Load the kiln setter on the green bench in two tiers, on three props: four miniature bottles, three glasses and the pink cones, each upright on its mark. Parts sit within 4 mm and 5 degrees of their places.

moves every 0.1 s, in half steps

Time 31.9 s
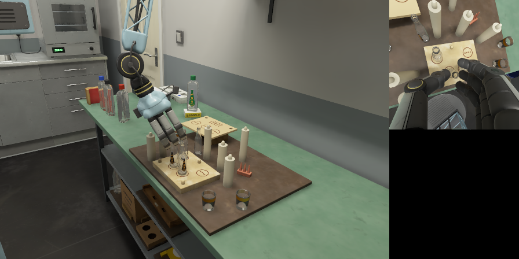C524 R485601461546589500533483407019t500478676i530517677m500521679r470517677e465426479

hold
Rt500498500i500503500
hold
Ri500501500r500501500
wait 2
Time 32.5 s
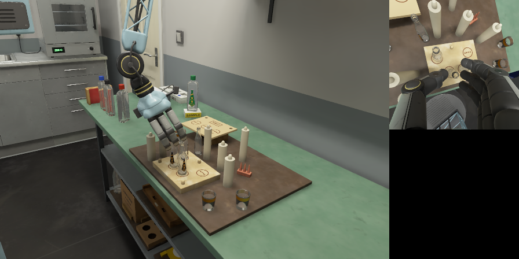C524 R485601461546589500532483407026t500475676i530523678m500524679r470523678e465426479

R493486496500498500500t500498500i500502500r500501500
R486468496500496500500
R487456500500488500500t500499500
R492454507499480502500
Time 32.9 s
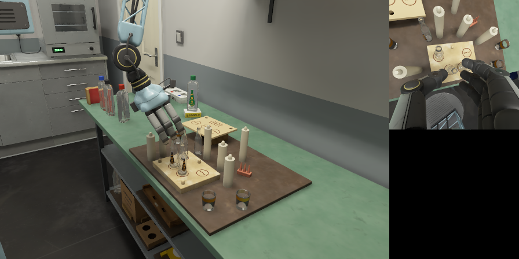C524 R482595461546589502538483409027t500473676i530525678m500524679r470524678e464421477

R505456515499476502500
R515462523499474502500
R524468532499472502500
R530476539499470502500
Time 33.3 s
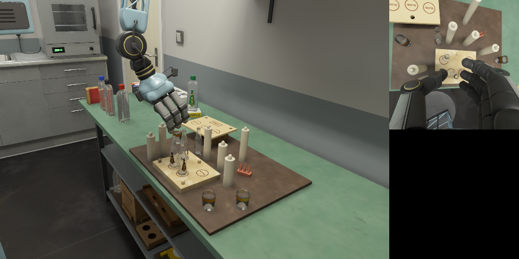C524 R486587467543590510556482419027t500473676i530525678m500524679r470524678e460411474

R530486539499474502500
R526496532499480502500
R519508522501484502500
R510518512501488502500
